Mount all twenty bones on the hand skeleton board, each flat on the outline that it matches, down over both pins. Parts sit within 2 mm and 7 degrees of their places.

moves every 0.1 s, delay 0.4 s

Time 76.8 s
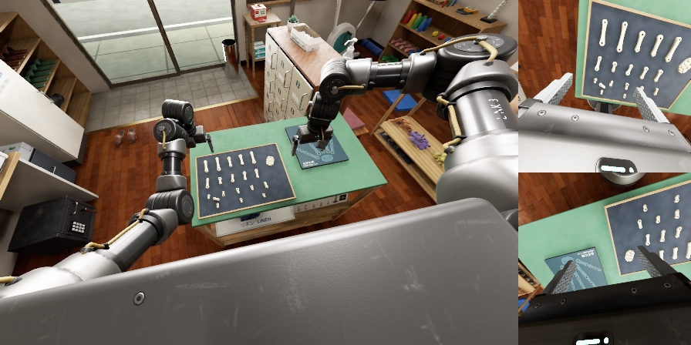C560 R547640355500600500402500480110e599549336 L433651362500600500598500520110e436618288

hold
B500500502
B500500506
B500500512
B500500518
B500500525
R498500500 L498500500 B500500531
B500500537
B500500542
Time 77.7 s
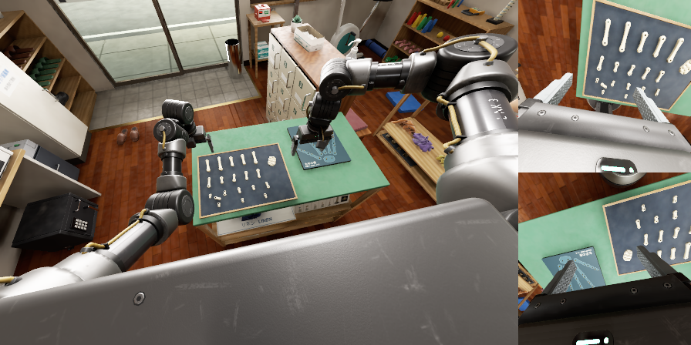C560 R546640355500600500402500480110e600549335 L433651362500600500598500520110e437618289

L499500499 B500500547
B500500552
B500500557
R499499500 B500500562
B500500566
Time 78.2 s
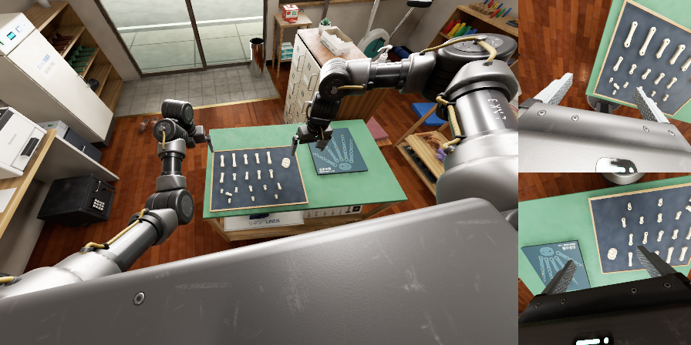C560 R546640355500600500402500480110e601549334 L432651362500600500598500520110e437618289

L499500499 B500500572
B500500574
B500500576
R499500499 B500500580
B500500583
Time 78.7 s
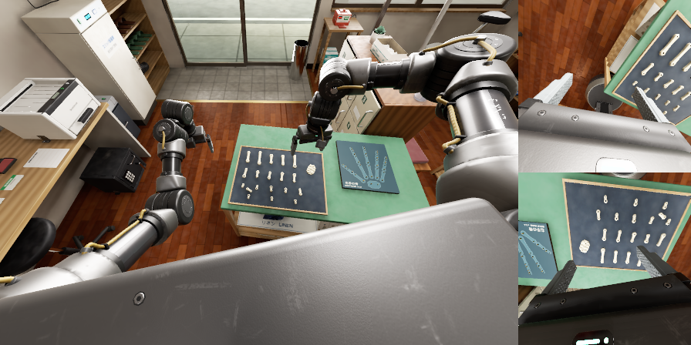C560 R546640355500600500402500480110e602549333 L432651362500600500598500520110e438618290

B500500585
B500500587
B500500588
B500500589
L499499499 B500500589
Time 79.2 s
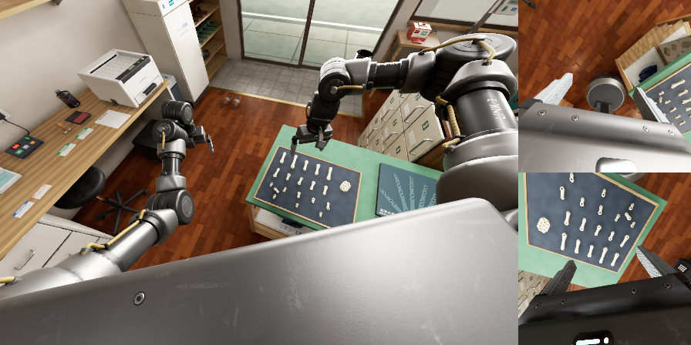C560 R546640355500600500402500480110e602549333 L432651362500600500598500520110e438618290

B500500588
B500500588
B500500588
B500500587
B500500586
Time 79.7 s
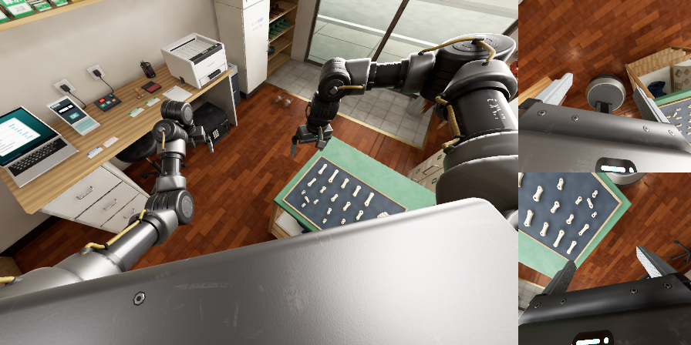C560 R546640355500600500402500480110e602549333 L432651362500600500598500520110e439618290

B500500583
B500500580
B500500577
L501500500 B500500573
B500500569
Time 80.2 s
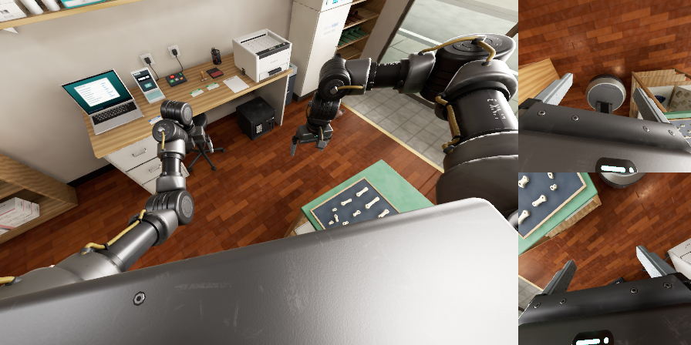C560 R546640355500600500402500480110e599549336 L432651362500600500598500520110e436618288

B500500566
B500500561
B500500556
B500500552
L501499500 B500500546
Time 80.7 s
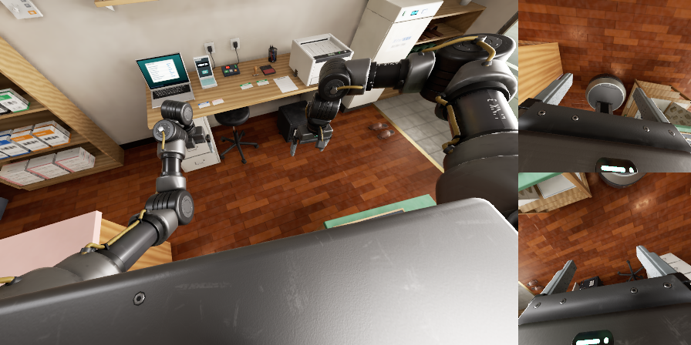C560 R546640355500600500402500480110e601549334 L432651362500600500598500520110e438618290

R501500500 B500500540
R502500500 B500500535
B500500529
L501500500 B500500524
B500500517
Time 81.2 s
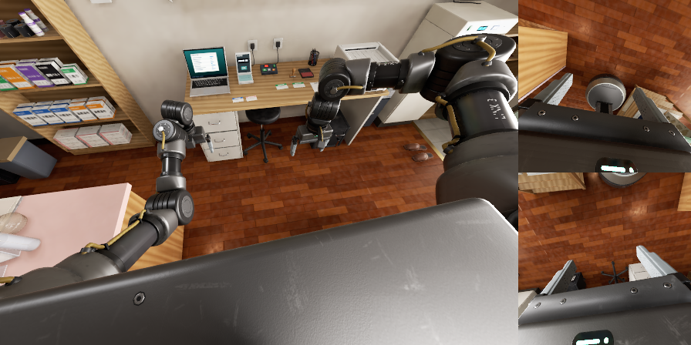C560 R546640355500600500402500480110e599549336 L432651362500600500598500520110e436618288

R501499499 L502500500 B500500511
hold
B493500501
B481500500
B466500500
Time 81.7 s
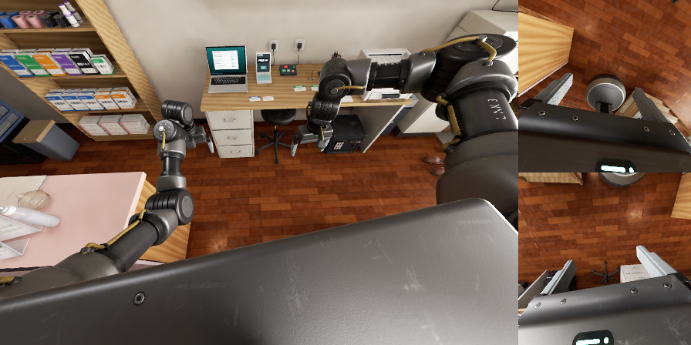C560 R546640355500600500402500480110e600549336 L433651362500600500598500520110e437618289

B454500500
B444500500
B439500500
B439500500
B441500500
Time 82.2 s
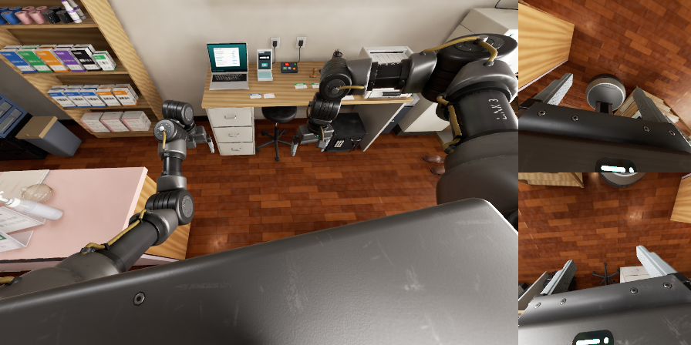C560 R547641354500600499402500480110e599549336 L433652361500600499598500520110e436618288

B449500501
B459500501
B472500500
B487500499
B497500495
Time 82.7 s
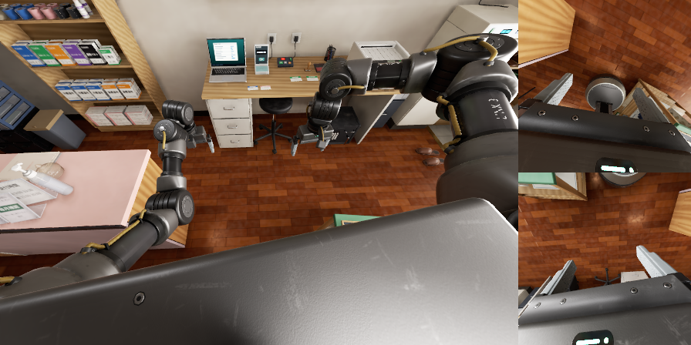C559 R546640356500600500402500480110e598549340 L433651362500600500598500520110e436618292

L499503505 B501500487
B501500476
R502500499 L502499500 B501500465
B500500454
R503499496 B500500445
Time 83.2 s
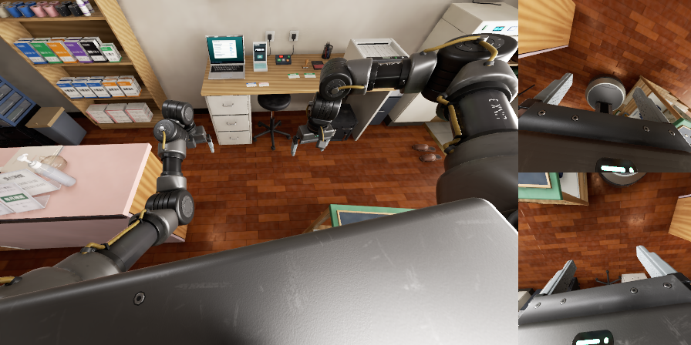C560 R547640355500600500402500480110e600549336 L433651362500600500598500520110e437618288

R502500499 B500500438
L501501501 B500500432
B500500426
B500500421
R502499498 B500500418
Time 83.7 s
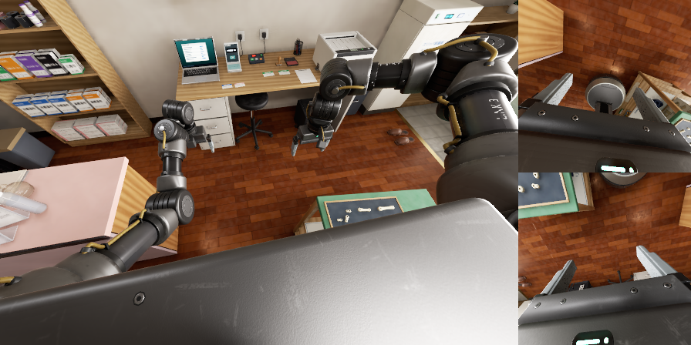C560 R547640355500600500402500480110e597549339 L433651363500600500598500520110e435618288

B500500416
L500499500 B500500416
B500500418
B500500420
B500500426
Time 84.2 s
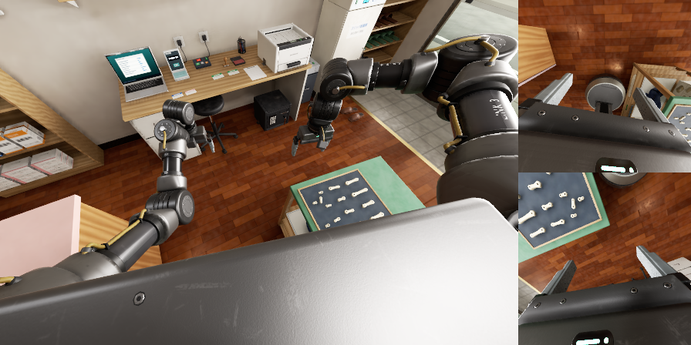C560 R547640355500600500402500480110e596549339 L433651362500600500598500520110e434618286

B500500431
B500500438
R499500500 B500500445
R498500500 B500500454
L498500499 B500500464
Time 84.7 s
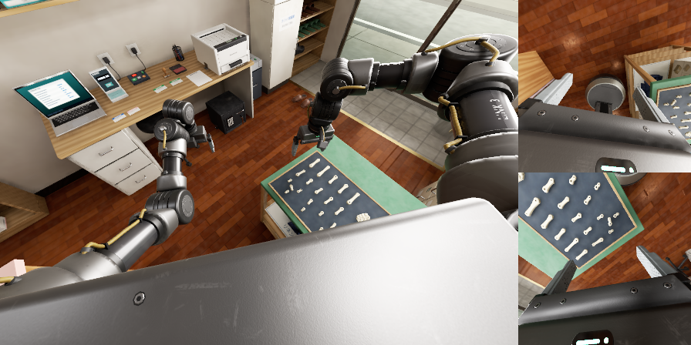C560 R547640355500600500402500480110e597549338 L433651362500600500598500520110e435618287

B500500475
R498499500 B500500485
R497499500 L498500499
hold
hold
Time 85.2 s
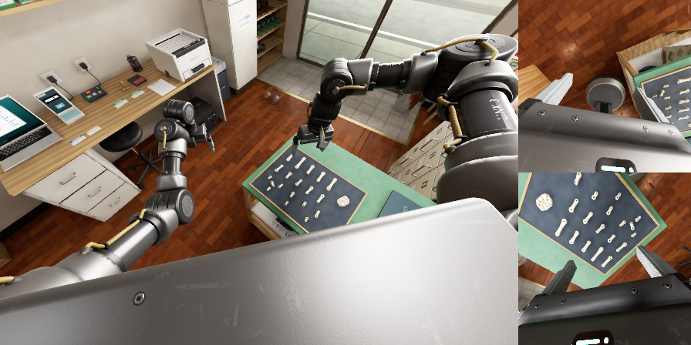C560 R547640355500600500402500480110e598549337 L433651362500600500598500520110e436618288

R500500500 L499500500
L500500500
hold
hold
hold
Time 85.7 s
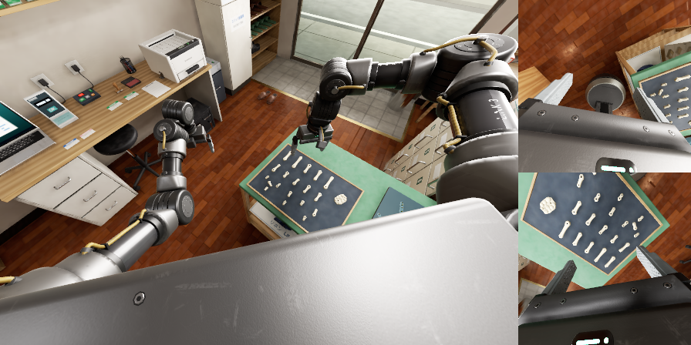C560 R547640355500600500402500480110e600549336 L433651362500600500598500520110e437618288

hold
R500500500500499500500
R503501499500497500500
R507502499500494500500
R512503498500491500500
R516503498500487500500
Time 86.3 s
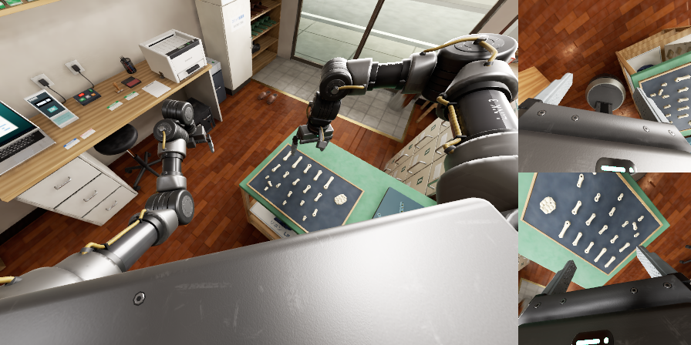C560 R547640355500600500402500480110e599549336 L433651362500600500598500520110e436618288

R520505497500483500500
R523506496500479500500
R526507494500477500500
R529507493500474500500
R532507491500471500500
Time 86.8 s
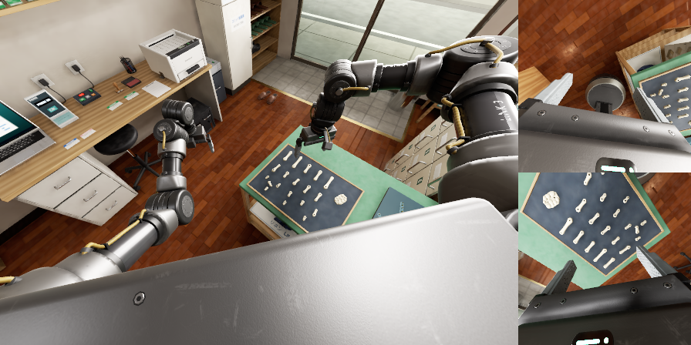C560 R551641355500600500405500469110e603549334 L433651362500600500598500520110e436618288

R534508489500469500500e530506480 Le500500500
R534508488501468501500
R534508486501468500500
R535508485500467500500
R534508483500466500500
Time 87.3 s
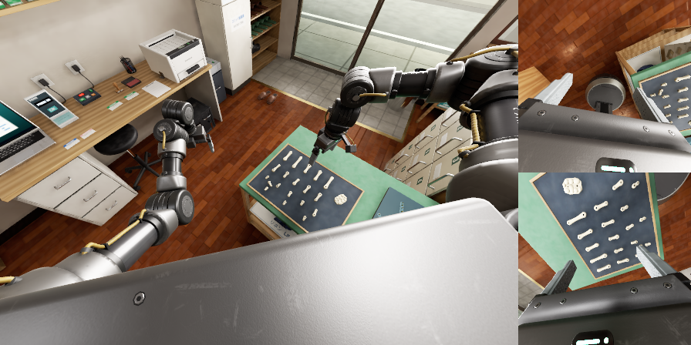C560 R565645351500600500428500430110e616551326 L433651362500600500598500520110e436618288

R534508482500466500500
R532507482500467500500
R530506482500470499500
R527505482500472499500
R524505482500473500500
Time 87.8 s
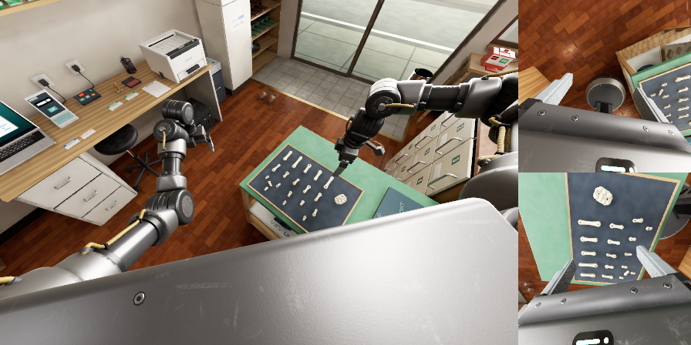C560 R581649344499600500475500403110e630553315 L433651362500600500598500520110e436618288

R521505484500476500500
R518504485500479500500
R515503488501483500500
R512502490500486500500
R509501492500490499500
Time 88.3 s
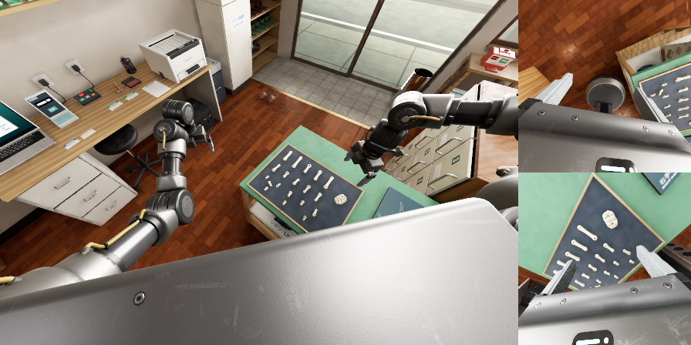C560 R594651337500600500520500402110e637553306 L433651362500600500598500520110e436618288

R505501495500493499500
hold
hold
hold
R500500500 L500501500
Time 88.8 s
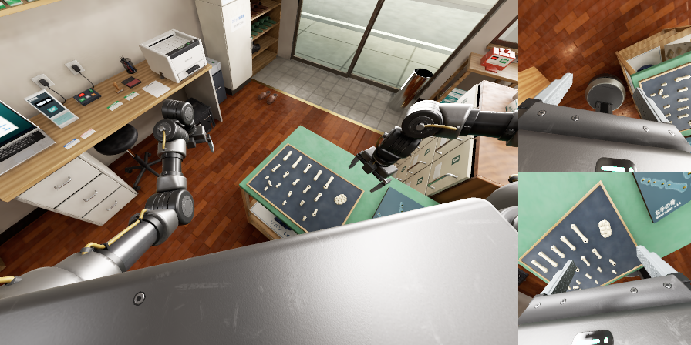C560 R601653331500600500546500411110e642554298 L433651362500600500598500520110e436618288

R500504500e501505499 L500504500e500504500
R500510500e501511499 L500510500e500511500
R500517500e501518499 L500517499e500518500
R500522500e500522499 L500523500e500522500
R500527500e500525500 L500528500e499524499
R500528500e499525501 L500528500e499524499
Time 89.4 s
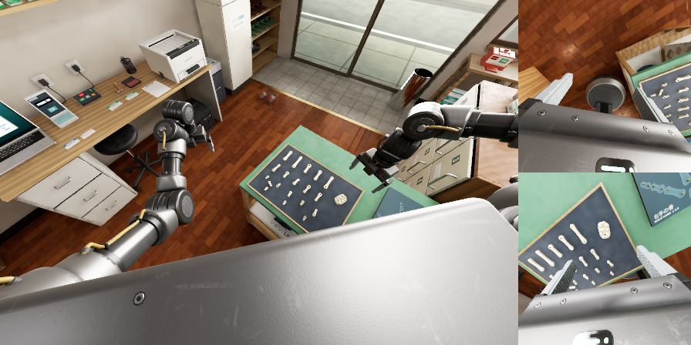C560 R602653331500600500548500412110e642555298 L433651362500600500598500520110e436619288

R500525500e500523501 L499525499e499523499
R499523500e500522500 L500523500e500522500
R499521499e501521499 L500521500e500522500
R500522499e500522499 L500522500e500522500
R500521500e501521499 L500521500e500522500
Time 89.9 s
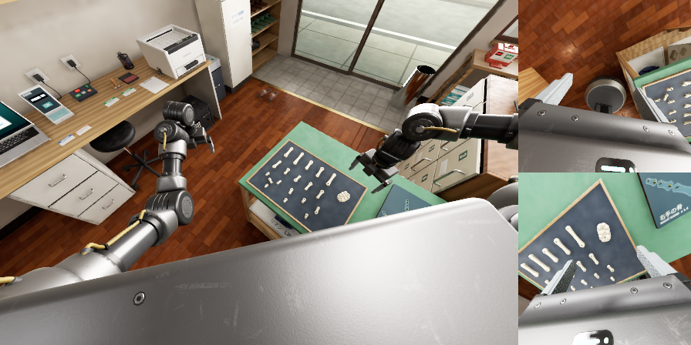C560 R602654331500600500548500412110e642555298 L433653362500600500598500520110e436619288

R500521500e500522499 L500521500e500522500
R500521500e500521500 L500521500e500522500
R500523500e500522500 L499523500e500522500
R500521500e500522500 L500522500e501522500
R499522500e500522500 L500522500e501523500
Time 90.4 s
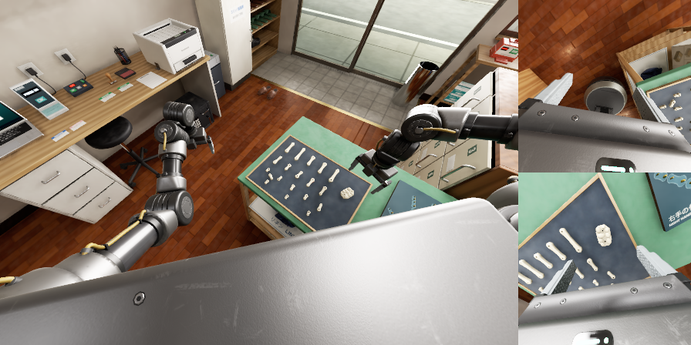C560 R602655330500600500548500412110e642555298 L433653362500600500598500520110e436619288

R500523500e500523499 L500522500e500524500
R500524500e500524500 L500524499e500524500
R500523500e501523499 L500523500e500523500
R500522500e500522499 L500522500e500523500
R500519500e501521498 L499518500e501522501
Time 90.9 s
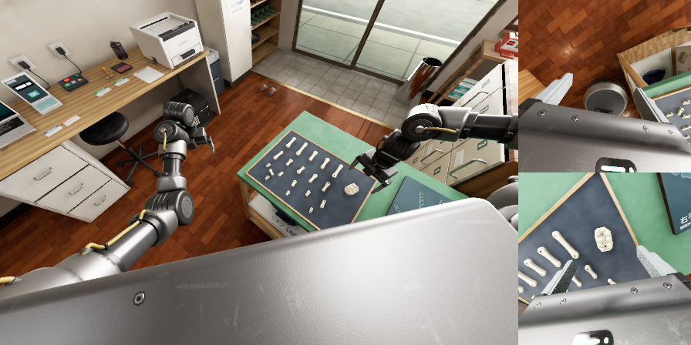C560 R602655331500600500548500412110e642554298 L433653362500600500598500520110e436619288

R500513500e502518498 L500514499e501519501
R499507500 L500507500e501511501
L500502500
R500500499
R500500499
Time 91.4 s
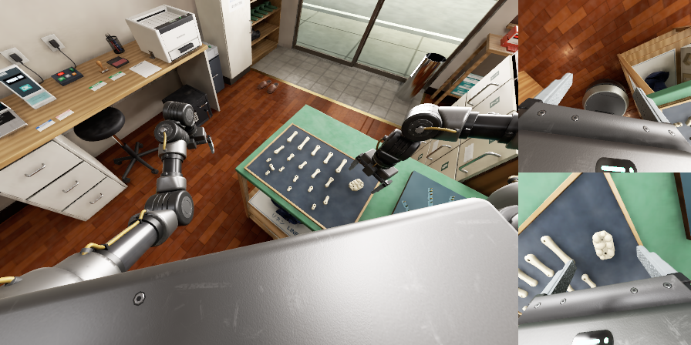C560 R602654331500600500548500412110e642554298 L433652362500600500598500520110e436619288

hold
hold
R500501500500500500460
R501502501500500500460
R502505501500500500460
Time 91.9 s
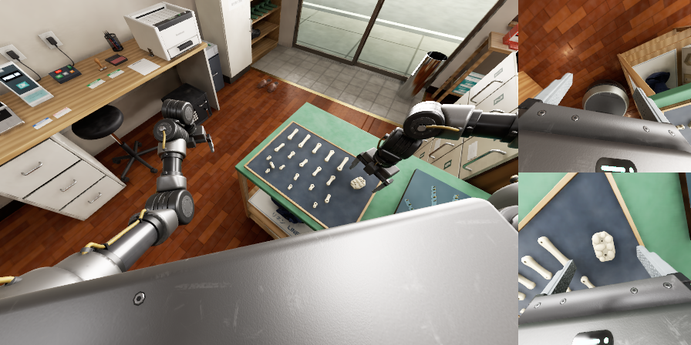C560 R602653331500600500548500412110e643554297 L433651362500600500598500520110e436618288

R502509502
R502515501500500500464
R501518502
R500519500
R500517501
R500513500
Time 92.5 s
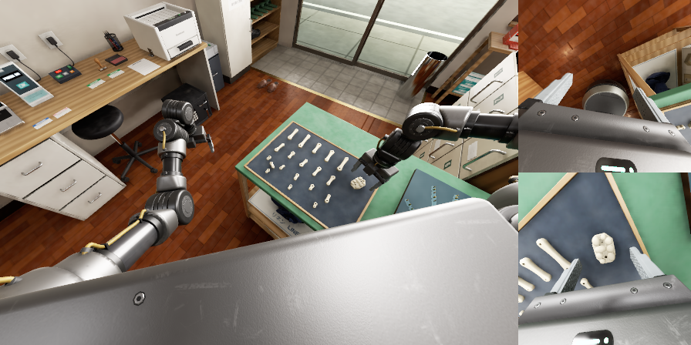C560 R602655331500600500548500412080e642555298 L433651362500600500598500520110e436618288

R500508500
hold
hold
R500500500
hold
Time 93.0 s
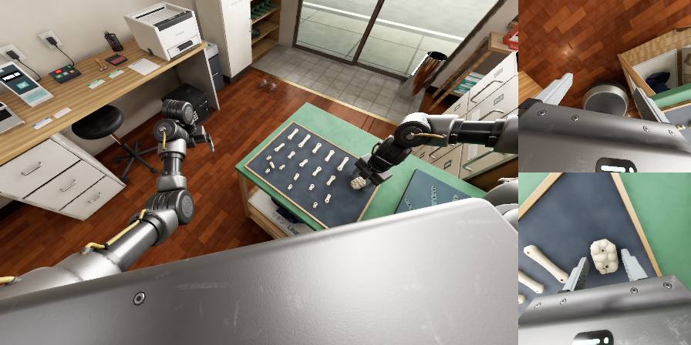C560 R603663331500600500548500412058e641558300 L433651362500600500598500520110e436618288

hold
R500500500500500500460
R500500500500500500460
R500500499500500500460
R500500499500500500460
R500500500500500500490
R500500500500500500490
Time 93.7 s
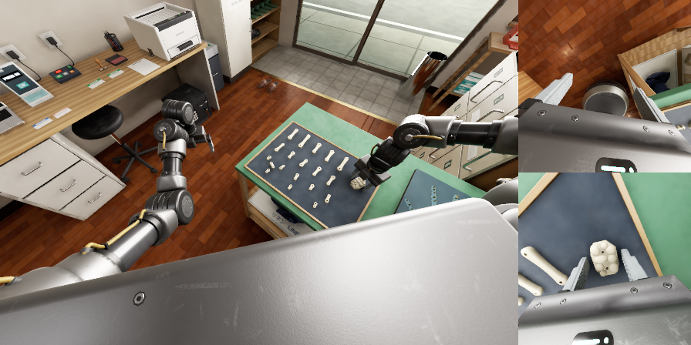C560 R602664331500600500548500412053e640558300 L433651362500600500598500520110e436618288

R499497500500499500490
R499493500
R501486499500501500500
R503480496500503500500
R509477489500506500500
R516477479500510500500
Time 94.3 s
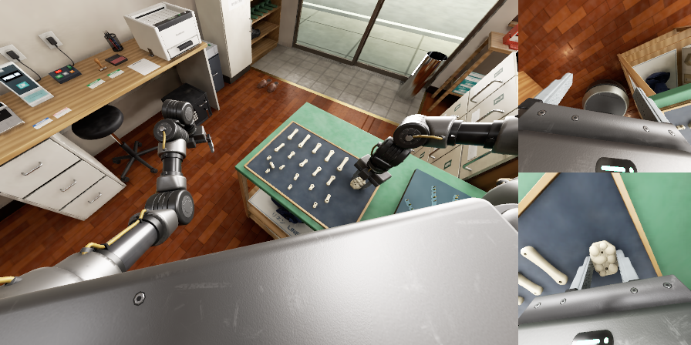C560 R602663331500600500549500413042e641558300 L433651362500600500598500520110e436618288

R527481467500517500500
R536488456500524500500
R544495447500529500500
R548499441500531500500e519494421
R550500439500532500500e514495416
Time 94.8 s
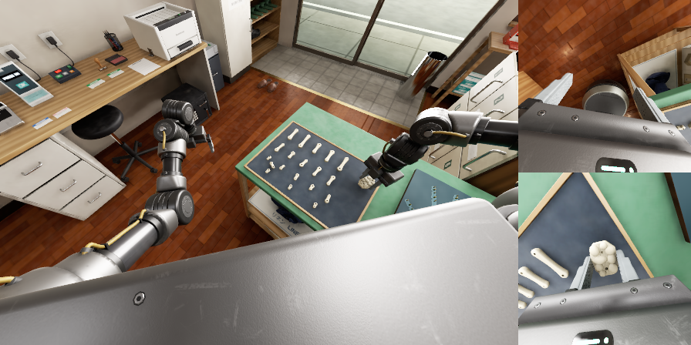C560 R608653324500600500537500407042e647554288 L433651362500600500598500520110e436618288

R550500438499533500500e508496415
R551501438499533500500e500495419
R550503439500532500500e493493425
R547505443500531500500e490493434
R542507450500527500500e490496448
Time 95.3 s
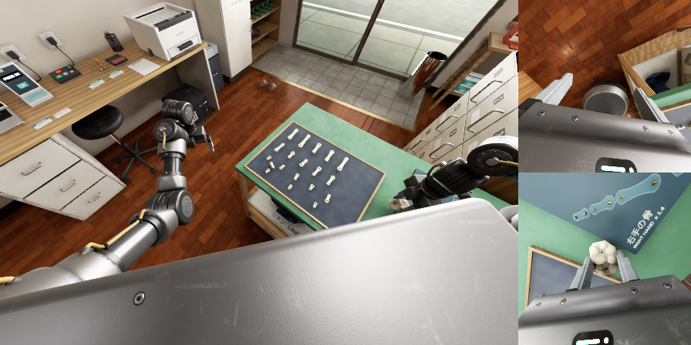C560 R631652297500600500486500401042e656551251 L433651362500600500598500520110e436618288

R533508460500522499500e491499463
R524508471500515499500e494500476
R514506483500510499500e495501486
R507504492e498502494
R502502498e499503498
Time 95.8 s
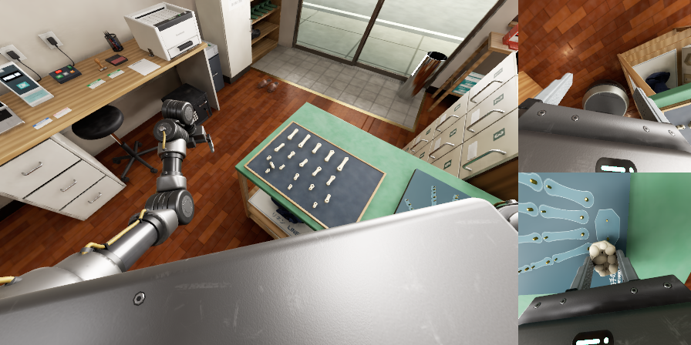C560 R651654273499600500444500417042e653549225 L433651362500600500598500520110e436618289

hold
hold
hold
hold
R500501499
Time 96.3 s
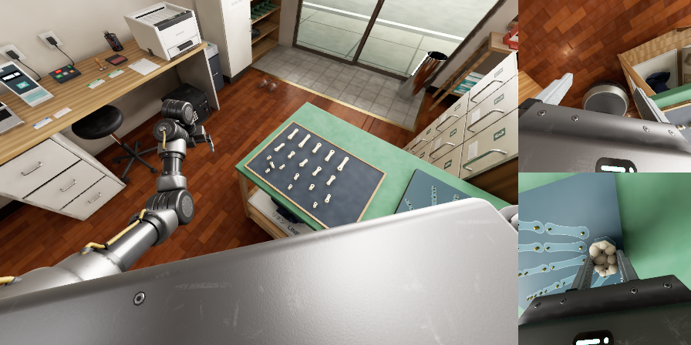C560 R656656267501600500435500424042e651550218 L433651362500600500598500520110e436618288

R499503498
R499505498500501501500
R500505499
R500505500
R500505500
R500506500
R500506501
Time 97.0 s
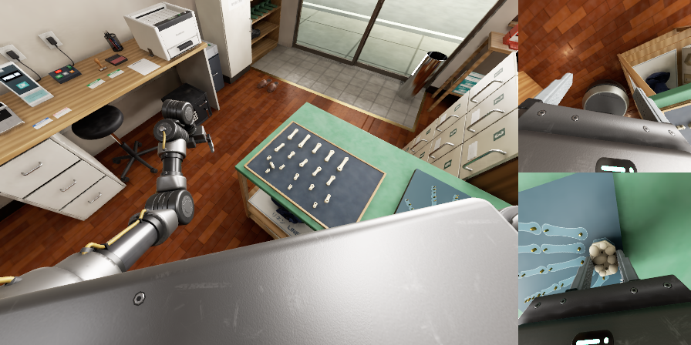C560 R656658266500600500434500425042e651551218 L433651362500600500598500520110e436618288

R500500500
hold
hold
hold
hold
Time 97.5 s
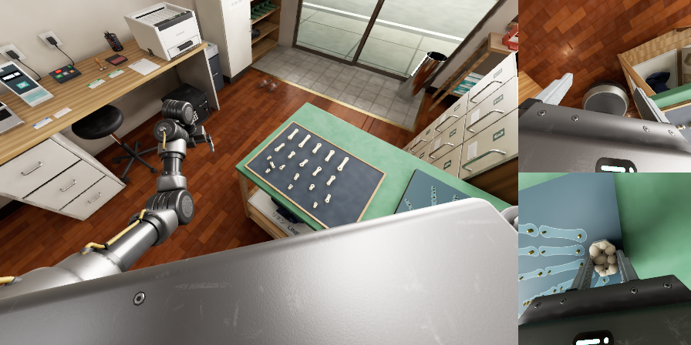C560 R657660266500600500434500425042e652552219 L433651362500600500598500520110e437618289

hold
R500497501
R500495501
R500495500
hold
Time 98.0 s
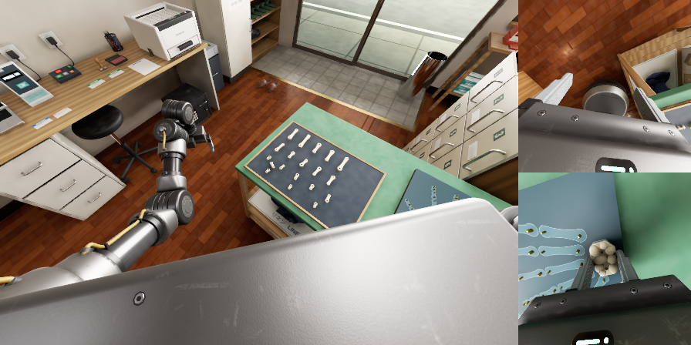C560 R656659266500600500434500425042e651551219 L433651362500600500598500520110e436618288

hold
hold
R500500500
hold
R499501500500499500500
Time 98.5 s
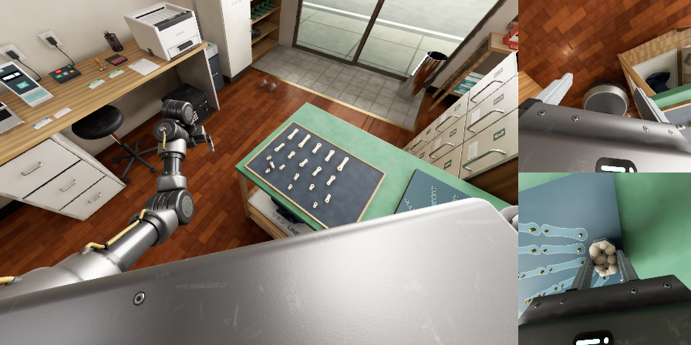C560 R656658266500600500434500425042e651550218 L433651362500600500598500520110e436618288

R499503500
R500505500
R500505500
R500505500
R500505500
R500506500
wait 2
